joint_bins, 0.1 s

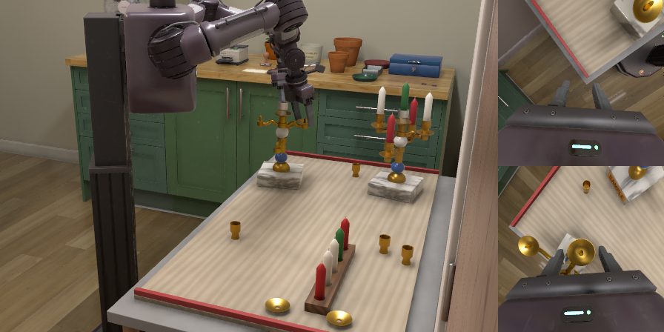R joints 111 -4 -112 86 -63 8 -17, 493 104 231, 24 8 -97, 32 -95 0, 67. L joints 113 65 -127 82 -67 23 -143, 516 418 199, 8 -23 -97, -94 -33 0, 44. Torso joints 758. Base. Camera 31 -1648 729, 15 93 -34, 99 -16 1

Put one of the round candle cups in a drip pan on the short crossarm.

130 129 130 129 126 129 128 156 128 128 128 128 128 128 128 103 128 128 128 128
